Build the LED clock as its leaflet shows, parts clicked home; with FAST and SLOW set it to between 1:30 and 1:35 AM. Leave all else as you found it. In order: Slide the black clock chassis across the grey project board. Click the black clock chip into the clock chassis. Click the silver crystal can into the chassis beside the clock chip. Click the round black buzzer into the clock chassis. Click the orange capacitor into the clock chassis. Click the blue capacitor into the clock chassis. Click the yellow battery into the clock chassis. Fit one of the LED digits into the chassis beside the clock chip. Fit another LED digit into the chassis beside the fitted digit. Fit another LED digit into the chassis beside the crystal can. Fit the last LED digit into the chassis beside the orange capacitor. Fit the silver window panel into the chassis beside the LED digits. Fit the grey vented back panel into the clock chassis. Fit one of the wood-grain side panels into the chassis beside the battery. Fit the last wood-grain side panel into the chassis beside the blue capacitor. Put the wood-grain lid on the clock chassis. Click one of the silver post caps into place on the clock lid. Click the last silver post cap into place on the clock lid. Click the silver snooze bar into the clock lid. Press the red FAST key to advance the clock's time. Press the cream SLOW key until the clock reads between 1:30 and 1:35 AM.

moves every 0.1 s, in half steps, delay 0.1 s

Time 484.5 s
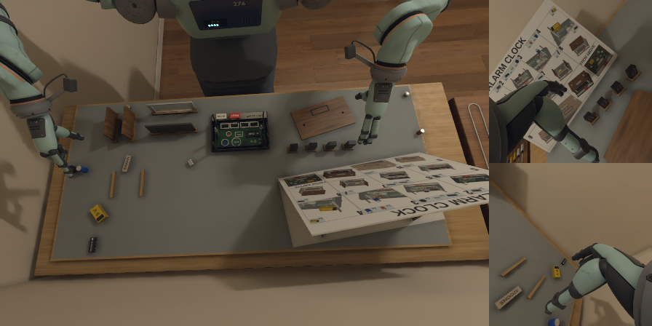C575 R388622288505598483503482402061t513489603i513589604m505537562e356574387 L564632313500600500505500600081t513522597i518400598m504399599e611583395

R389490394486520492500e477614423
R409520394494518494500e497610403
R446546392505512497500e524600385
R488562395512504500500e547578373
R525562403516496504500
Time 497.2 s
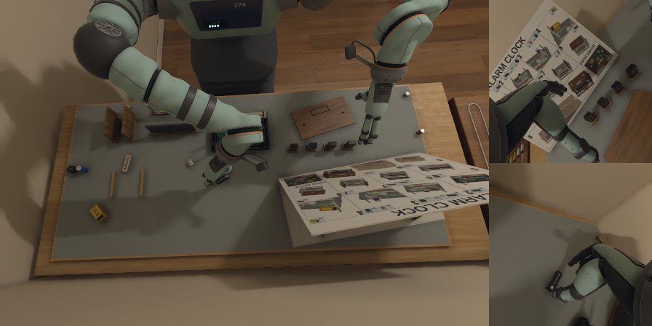C575 R473652282499600500415500448033t512508605i513570606m505536562e433577324 L565632313500600500505500600081t513522597i518400598m504399599e611583396

R498430504
R499432503
R498444501
R498460501
R498474501
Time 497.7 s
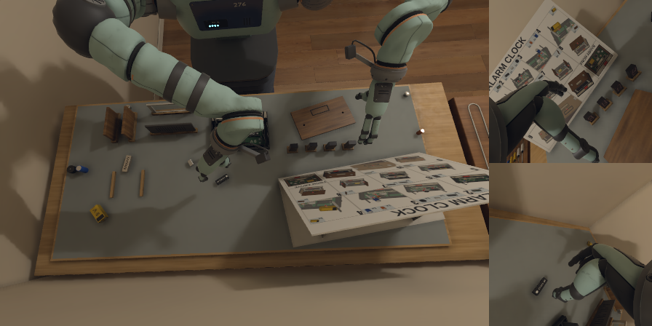C575 R473636282500600500415500447033t512508605i513570606m505536562e432568328 L565632313500600500505500600081t513522597i518400598m504399599e611583396

R497486502
hold
hold
R499496503 B499500500
B491500500
B476500500
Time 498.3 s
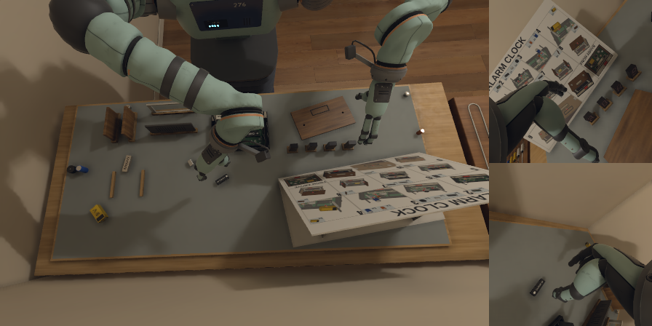C575 R473634282499600500415500448033t512508605i513570606m505536562e431566330 L565632313500600500505500600081t513522597i518400598m504399599e611583396

R497492511499500498500 B462500499
B454499499
B455499500
B464499500
B479500499
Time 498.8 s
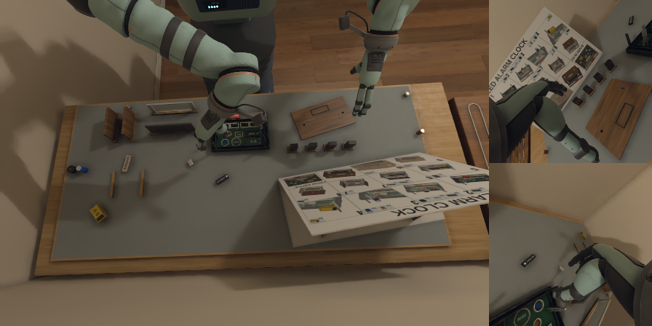C575 R472633304500600500415500448033t512508605i513570606m505536562e430566350 L563631335500600499505501600081t513522597i518400598m504399599e610583416

hold
hold
hold
hold
hold
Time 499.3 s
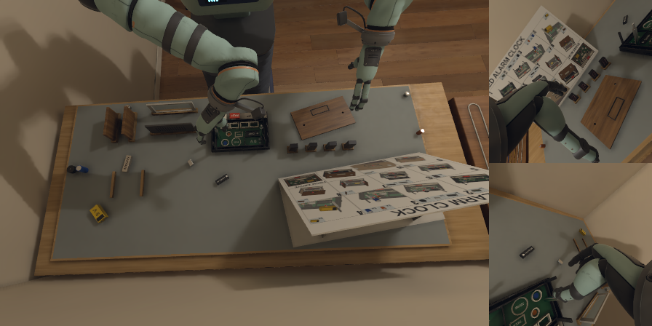C575 R472635306500600501415500448033t512508605i513570606m505536562e430567354 L563633336500600501505499600081t513522597i518400598m504399599e610583420

hold
hold
hold
hold
hold
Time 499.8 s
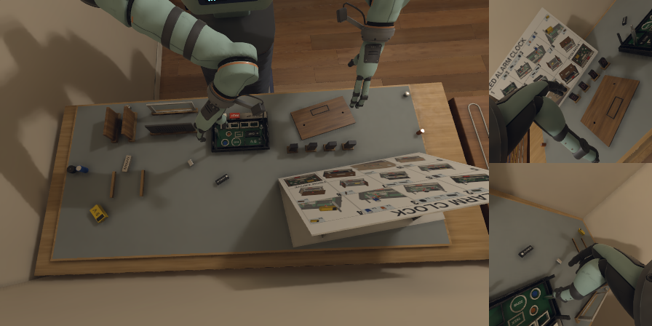C575 R472634307500600501415500448033t512508605i513570606m505536562e430567355 L563633338500600500505500600081t513522597i518400598m504399599e610583420

R498486504500496500500t501504500i500495500
R497478499500492500500t501509500i500490500
R497480488500482500500t500510500i499489500
R500486477500472500500t500504499i500495499
R501492474499468498500t501518496i502483496m500500499
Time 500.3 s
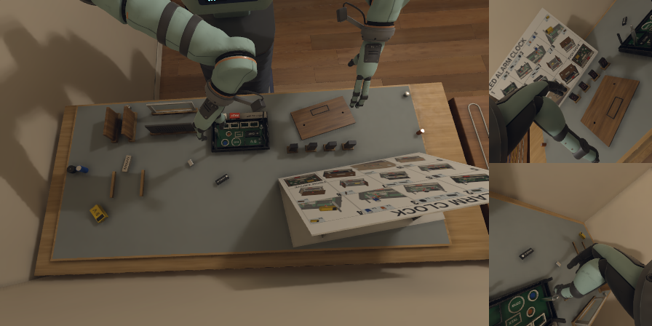C575 R472631306500600501419500441021t513515605i513562606m505536562e428566355 L563632338500600500505500600081t513522597i518400598m504399599e610583420

R499494472499466498500t500503500i500498500m500500501
R500496469498464501500t501508498i501491498m500501500
R500498469498464501500t499495501i499506501m500500501
R500498469499464498500i499505501
R500498469499466498500
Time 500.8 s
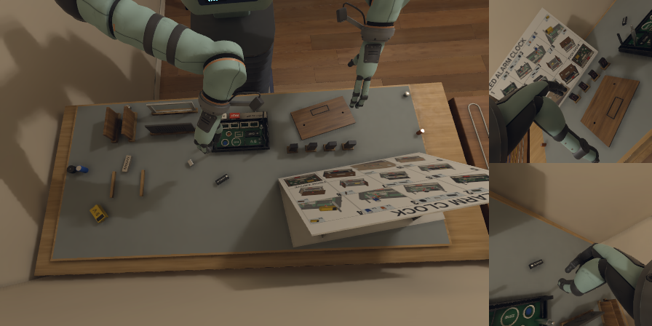C575 R472630297499600501443500418007t513525603i514552604m505537562e421572351 L563632338500600500505500600081t513522597i518400598m504399599e610583420

R499502472499466498500
R499506472499464498500
R499512475499464498500
R499516479499466498500
R500520481499466498500
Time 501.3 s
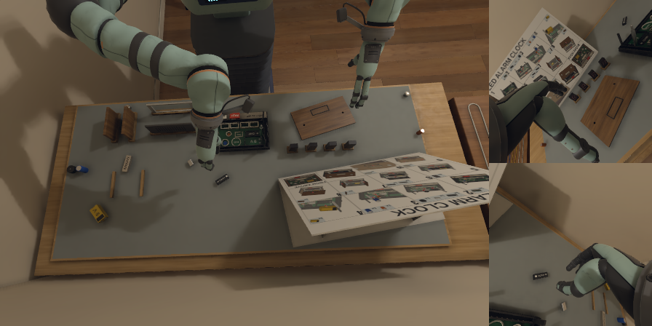C575 R473632289500600501473500404015t513520604i513558605m505536562e414580349 L563632338500600500505500600081t513522597i518400598m504399599e610583420

R500524484499466498500
R499526487499464498500
R498526489499464498500
R499528494499464498500
R498530497500464500500
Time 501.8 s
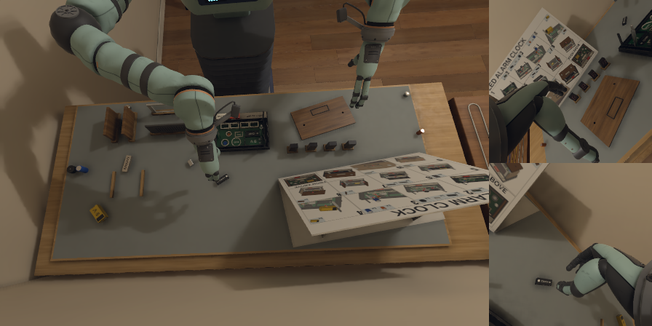C575 R474640284500600500507500400015t513520604i513558605m505536562e408589347 L563632338500600500505500600081t513522597i518400598m504399599e610583420

R498530497500466500500
R498528497499466498500
R498526501499466498500
R498524501499470498500
R498520501500476500500
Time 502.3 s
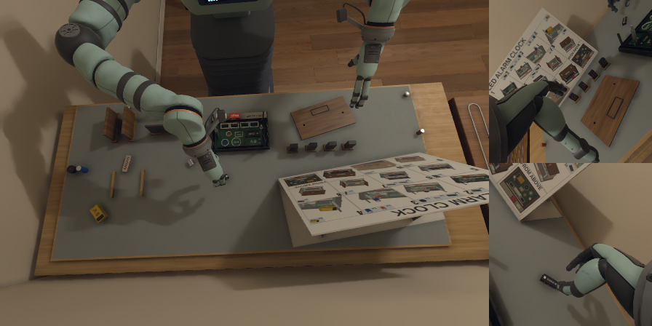C575 R474648282500600500540500408015t513520604i513558605m505536562e403598346 L563632338500600500505500600081t513522597i518400598m504399599e610583420

R498516501500480500500
R498516504500488500500
R498514504
R499508503
hold
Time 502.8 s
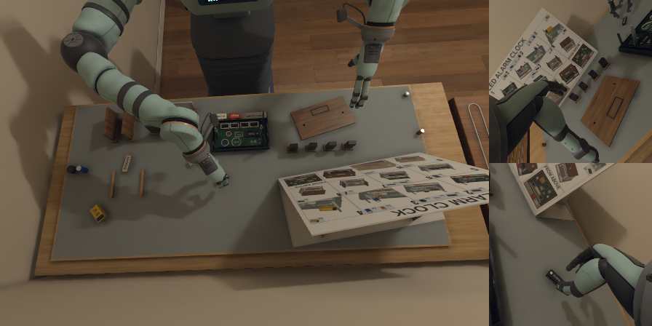C575 R473654282500600500553500415015t513520604i513558605m505536562e401603346 L563632338500600500505500600081t513522597i518400598m504399599e610583420

hold
hold
hold
R498506501499498498500
R499514503
R499518503
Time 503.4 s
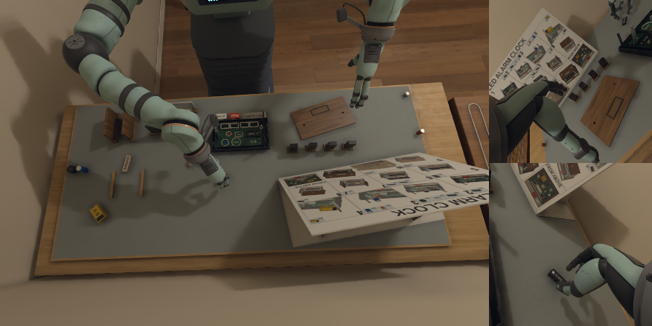C575 R474656282500600500554500416015t513520604i513558605m505536562e401604346 L563632338500600500505500600081t513522597i518400598m504399599e610583420

R499520503
R497516502
R497510502
hold
hold
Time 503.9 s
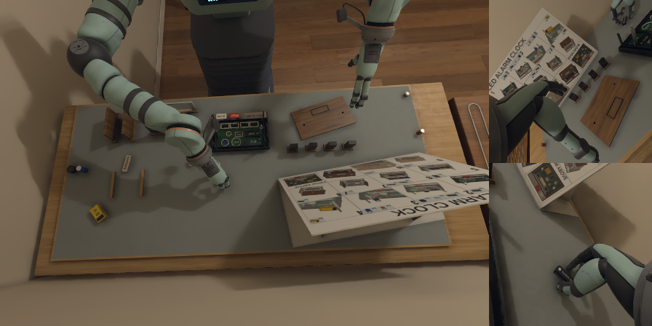C575 R474661282500600500554499416015t513520604i513558605m505536562e401607346 L563632338500600500505500600081t513522597i518400598m504399599e610583420

Rt500503500i500497500
Rt500505500i500495500
Rt500505500i500495500
Rt500504500i500494500
Rt500504500i500494500
Rt500504500i501494500
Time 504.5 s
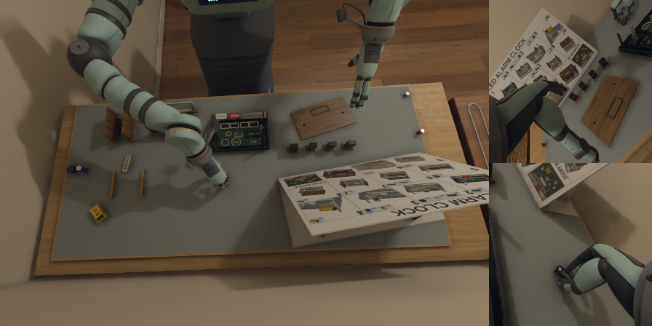C575 R474661282500600500554499416006t513526604i513552606m505536562e401607346 L563632338500600500505500600081t513522597i518400598m504399599e610583420

Rt500502500i500497500
Rt500503499i501495498
Rt501507498i502491497m500500498
Rt501511497i502489496m500500497
hold
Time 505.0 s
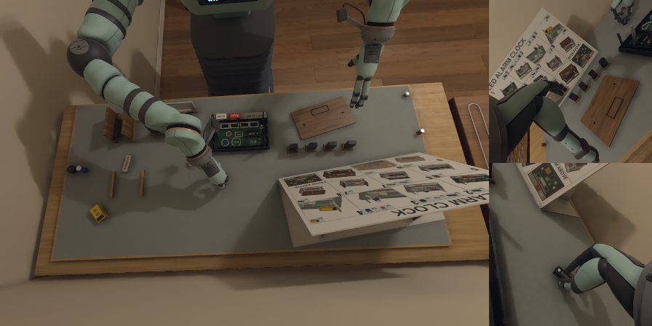C575 R474661282500600500554499416004t513526604i514549605m505536561e401607346 L563632338500600500505500600081t513522597i518400598m504399599e610583420

Rt501512496i501489496m500500497
hold
Rm500500497
hold
hold
Rt501511497m500500497
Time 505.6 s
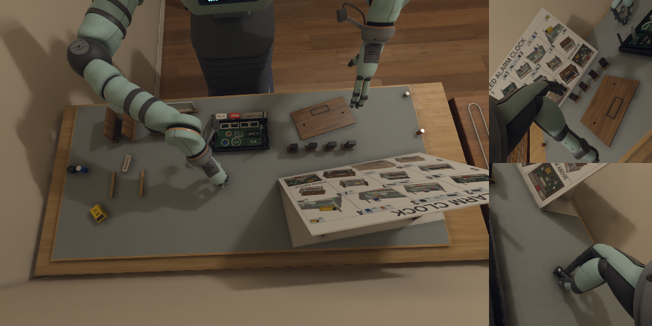C575 R474661282500600500554499416003t513527604i513549605m505537557e401607346 L563632338500600500505500600081t513522597i518400598m504399599e610583420

hold
hold
R498498504m500501498
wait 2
R499486503
R500474504502504499500
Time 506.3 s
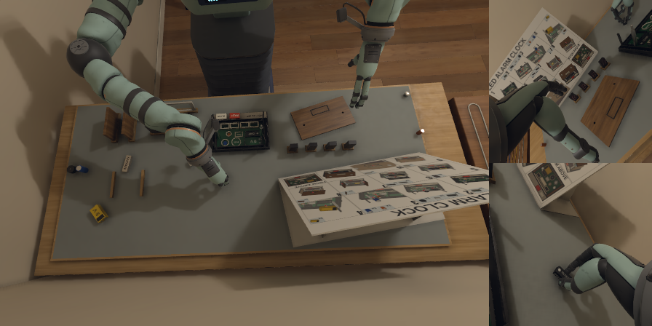C575 R474661282500600500554499416004t513527604i513549605m505538553e401607346 L563632338500600500505500600081t513522597i518400598m504399599e610583420

R503468510502508499500
R508468516500510500500
R513472525498514501500
R519478535500516500500
R523482542500516500500
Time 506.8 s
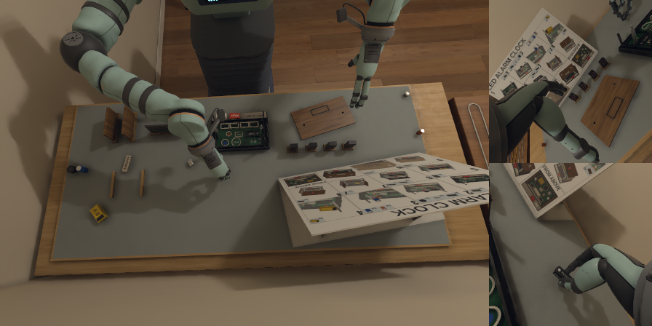C575 R476654287500600500545499411004t513527604i513549605m505538553e402602346 L563632338500600500505500600081t513522597i518400598m504399599e610583421

R527484549500520500500e520474497
R532490556503522501500e528472497
R537494562503524501500
R543494570500528500500
R546496575500532500500
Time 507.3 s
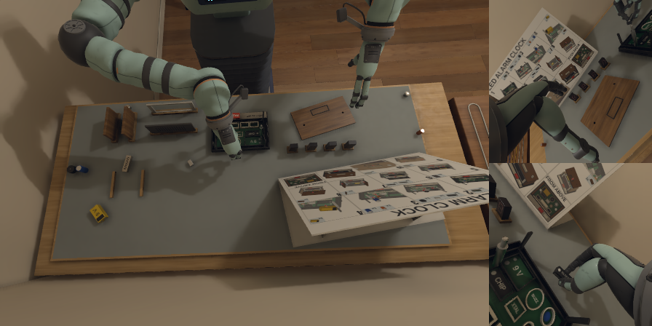C575 R486651301500600500526500403004t513527604i513549605m505538553e407595346 L563632338500600500505500600081t513522597i518400598m504399599e610583420

R541498567501528502500
R532500556501522502500
R523508542502518499500
R515514528502514499500
R507516515
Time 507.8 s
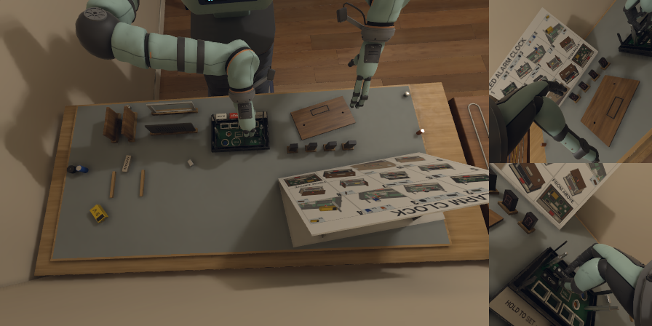C575 R495653316500600500503500400004t513527604i513549605m505538553e421589345 L563632338500600500505500600081t513522597i518400598m504399599e610583420

R501514506500502500500t502512496
R498508504
hold
hold
hold
R498498501
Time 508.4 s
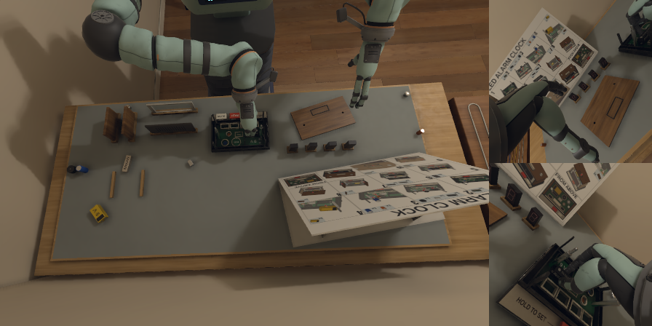C575 R496656317500600501501501400003t513527604i513549605m505538553e423591345 L563632338500600500505500600081t513522597i518400598m504399599e610583420

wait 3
R501498502497500499500
R504500502493500500500
R501504502
R498504501
R498502501
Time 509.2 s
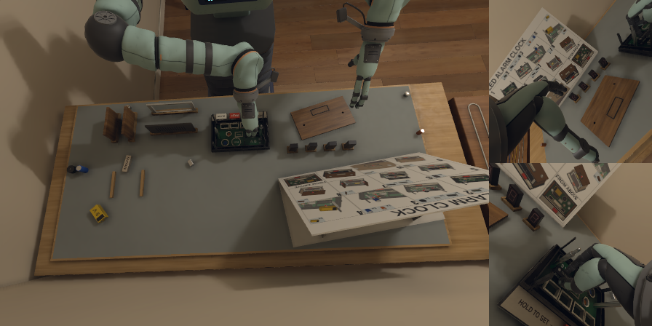C575 R496657317500600498501498400003t513527604i513549605m505538553e424591345 L563632338500600500505500600081t513522597i518400598m504399599e610583420

hold
hold
R499502503
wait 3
R499498503t501506499i501495499
Rt500501500i500500501
R498498501t500499500i500501500
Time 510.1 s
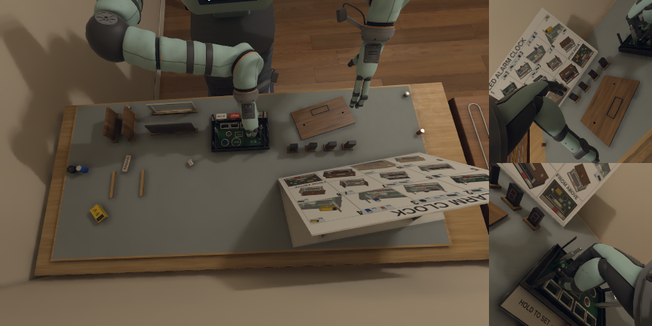C575 R497657317500600497501497400004t513527604i513549606m505538553e424591345 L563632338500600500505500600081t513522597i518400598m504399599e610583420

R497496502t500499499i500502499
R497492502t500498499i500502499
R499486503t500497500i500503500
R499480503497500499500t500496500i499503500
R498480501494500501500t500498500i499504500m500500502
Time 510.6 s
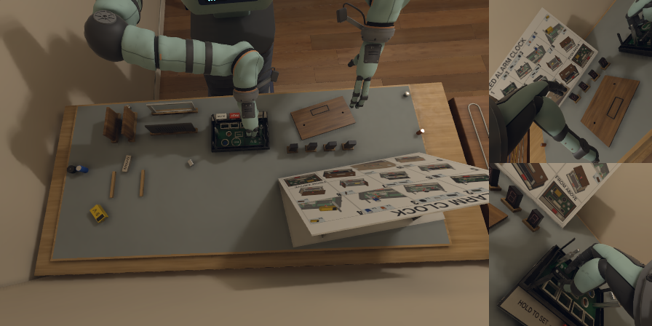C575 R497656317500600497501497400009t513524604i513552605m505538553e424591345 L563632338500600500505500600081t513522597i518400598m504399599e610583420

R498486489491500501500t500500501m500499506
R499492479488500500500t500501500i500502500m500499504
R498500485t500501500m500498504
R498506497m500499503
R498510501m500499503
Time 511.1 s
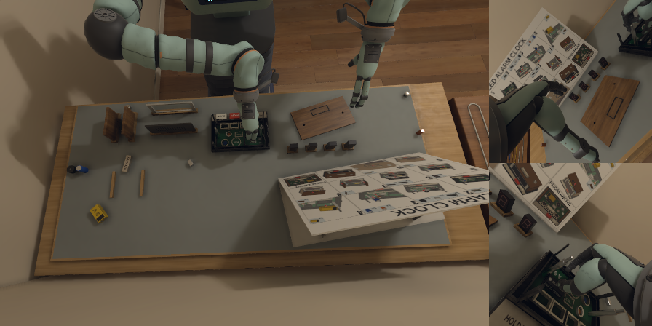C575 R497654314499600491501491400010t513523604i513556605m505536558e425590345 L563632338500600500505500600081t513522597i518400598m504399599e610583420

R499512503m500500502
R499512503m500500502
R498514501m500501501
R497516499m500501501
Rt500497501m500501501
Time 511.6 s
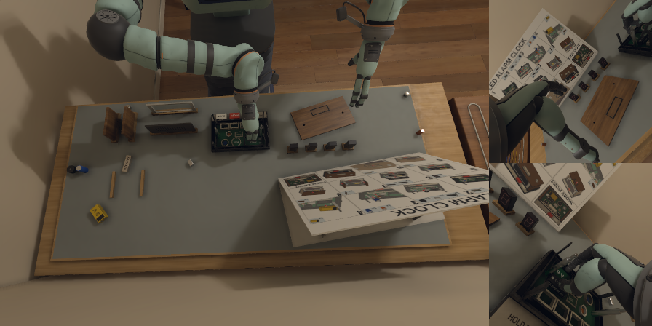C575 R497656314500600490501490400008t512525603i513556605m505536561e425591345 L563632338500600500505500600081t513522597i518400598m504399599e610583420

Rt501497502
Rt501496502
R497506499
R497496499
R497484499497500499500t501495502
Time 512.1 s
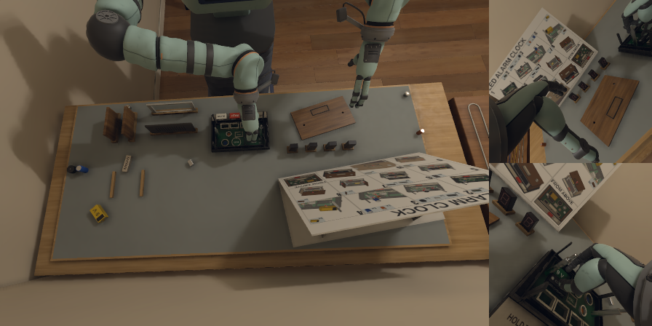C575 R497656314500600491501491400009t512524604i513556605m506536562e425591345 L563633338500600500505500600081t513522597i518400598m504399599e610583420

R498474504t501496501
R499470505t500500499
R498472504t500502499
R497484502
hold
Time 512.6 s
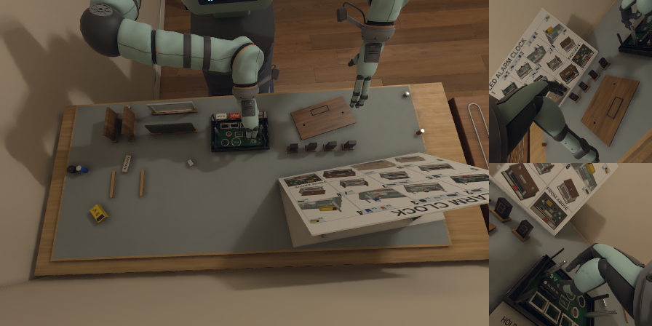C575 R497650314500599490501490401012t513522605i513556605m506536562e424588346 L563632338500600500505500600081t513522597i518400598m504399599e610583420

hold
hold
hold
R498482501500502500500t500499500i500502500
R496468500500506500500
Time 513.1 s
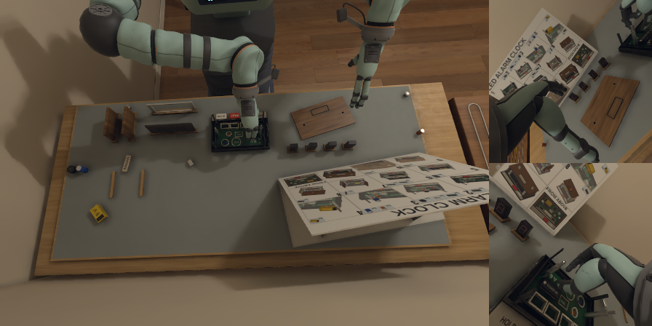C575 R497650314500599490501490401011t513522605i513556605m506536562e424588346 L563632338500600500505500600081t513522597i518400598m504399599e610583420

R490464499502512499500
R484468496503516501500
R474470492503518501500
R465474489502520499500
R457478487502522499500
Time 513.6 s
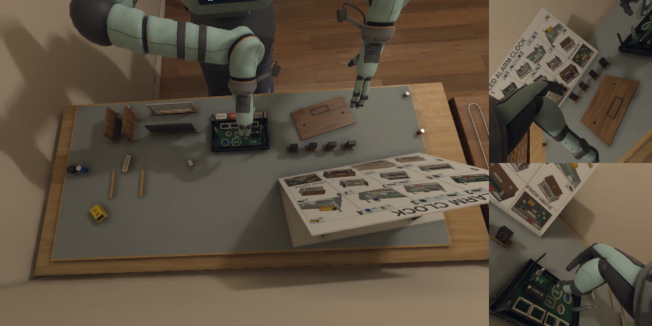C575 R492641312499600492487492401013t513521605i513558605m505536562e423582347 L563632338500600500505500600081t513522597i518400598m504399599e610583420

R450484484503524501500
R443488479503528501500
R437490477502530499500
R432492476502534499500
R429496475504536500500
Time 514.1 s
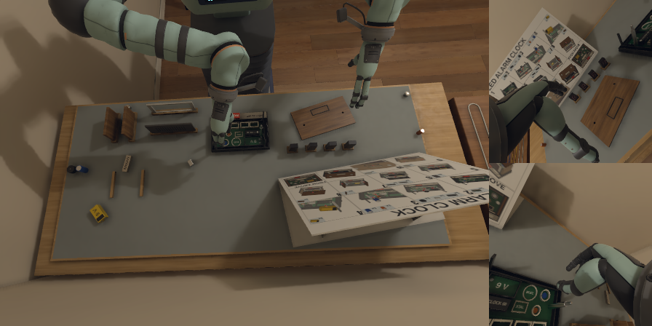C575 R477638306498600494462494408013t513521605i513558605m505536562e417577349 L563632338500600500505500600081t513522597i518400598m504399599e610583420

R429500475504534500500
R434504477502530499500
R443508479502528499500
R450512484502526499500
R457514487502522499500
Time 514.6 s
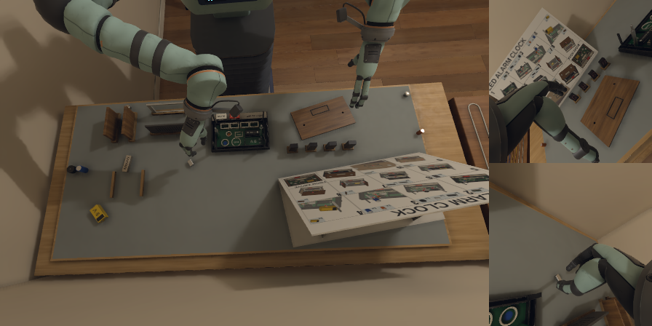C575 R460640299499600498436498423013t513521605i513558605m505536562e410576350 L563632338500600500505500600081t513522597i518400598m504399599e610583420

R460520489502522499500
R466526490500522500500
R474532492500520500500
R482536494502520499500
R487536498502518499500
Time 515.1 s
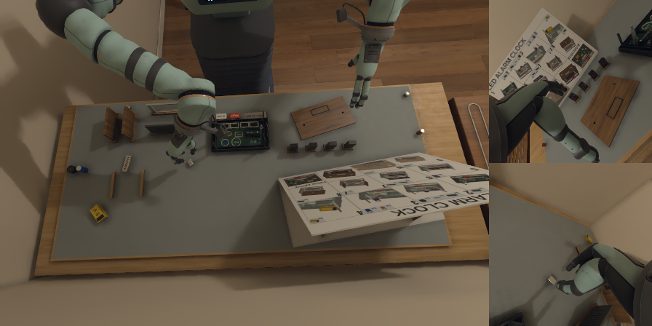C575 R451648296499600500422499438013t513521605i513558605m505536562e409580349 L563632338500600500505500600081t513522597i518400598m504399599e610583420

R494528501499510498500
R498520504499504498500
R498508504
hold
hold
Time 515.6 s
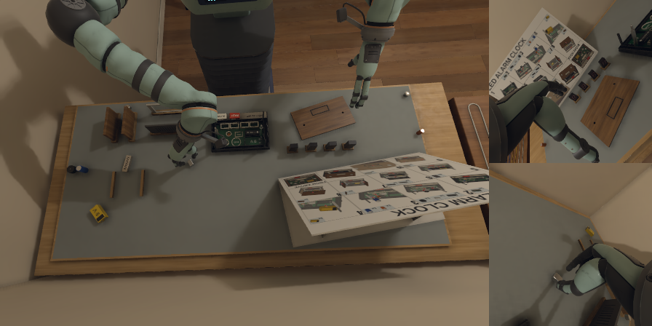C575 R450654296500600500417500444013t513521605i513558605m505536562e411583348 L563632338500600500505500600081t513522597i518400598m504399599e610583420

R498498501
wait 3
R497504502
R497514502
R498520501498498501500
R498522501
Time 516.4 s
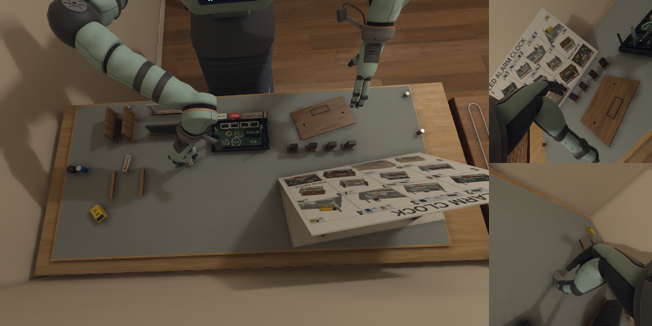C575 R450657295500600500417500444013t513521605i513558605m505536562e411585347 L563632338500600500505500600081t513522597i518400598m504399599e610583420

R498516504500500500500
R498510504
hold
R498500501
Rt500504500i500497500
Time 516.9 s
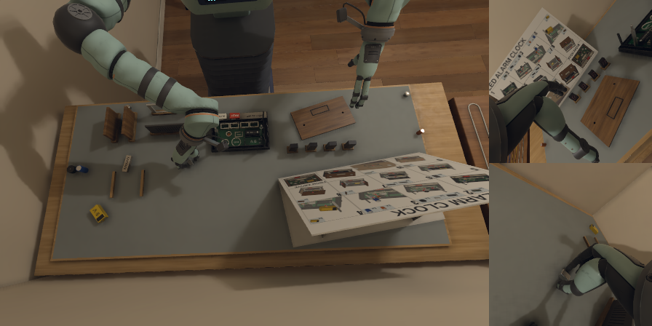C575 R450661296499600500418500443013t513521605i513558605m505536562e411587347 L563632338500600500505500600081t513522597i518400598m504399599e610583420

Rt500506500i500495500
Ri500495500
Rt499505500i500494500
Rt500505500i501494500
Rt500505500i501494500
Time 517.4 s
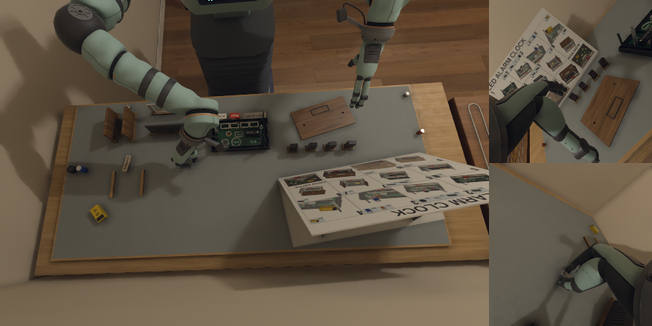C575 R450661295500600500418500443004t513528605i513552606m505536562e411587347 L563632338500600500505500600081t513522597i518400598m504399599e610583420

Rt500502499i500498499
Rt501506498i501494498
Rt501510496i502490496m500500497
Rt501511496i502489496
hold
Rt501511496i501489496m500500497
